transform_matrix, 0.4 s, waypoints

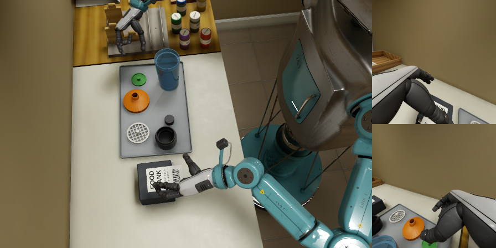R 632 -260 162, -11 68 -72, 99 16 0, 36, tips 15 12 125, 15 82 126, 6 44 75. L 556 212 205, 51 -64 -58, -78 -63 0, 96, tips 15 12 123, 21 -106 124, 4 -106 125. Base. Camera 563 512 1119, -7 -43 -90, -99 15 0
right matrix: -0.111 0.988 -0.111 0.632 0.713 0.157 0.684 -0.260 0.693 -0.003 -0.721 0.162; gripper: 0.036; thumb: 0.015 0.012 0.125; index: 0.015 0.082 0.126; middle: 0.006 0.044 0.075
left matrix: 0.366 -0.777 0.513 0.556 -0.446 -0.630 -0.635 0.212 0.817 0.004 -0.577 0.205; gripper: 0.096; thumb: 0.015 0.012 0.123; index: 0.021 -0.106 0.124; middle: 0.004 -0.106 0.125
base: 0.000 0.000 0.000

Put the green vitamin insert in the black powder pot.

right matrix: -0.111 0.988 -0.110 0.631 0.712 0.157 0.684 -0.261 0.693 -0.002 -0.721 0.109
left matrix: 0.365 -0.777 0.514 0.555 -0.446 -0.630 -0.636 0.211 0.818 0.003 -0.576 0.151
